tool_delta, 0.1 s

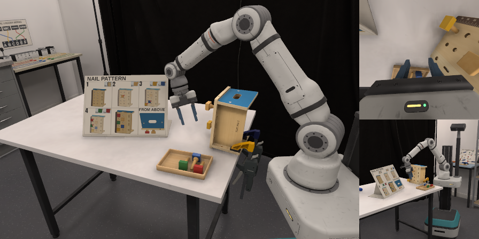R 25 460 967, 24 95 -22, 97 -22 10, 49. Base. Camera 570, -2 43 90, 100 4 0

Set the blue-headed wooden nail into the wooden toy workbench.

R479491508504498449500 B500500500
